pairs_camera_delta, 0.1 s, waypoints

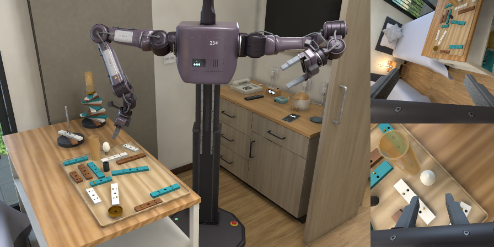R -365 57 1896, -42 81 40, 9 -41 91, 44. L 397 -183 1411, -86 50 12, 39 49 78, 110. Base. Camera 951, 0 -91 -41

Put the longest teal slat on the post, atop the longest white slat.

R: position x=+64 y=+52 z=-53 rotation rx=+0.0 ry=-9.5 rz=-4.6 | L: position x=+0 y=+0 z=+0 rotation rx=+0.0 ry=+0.4 rz=+0.2 | base forward=+0 left=+0 turn_left=+0.0
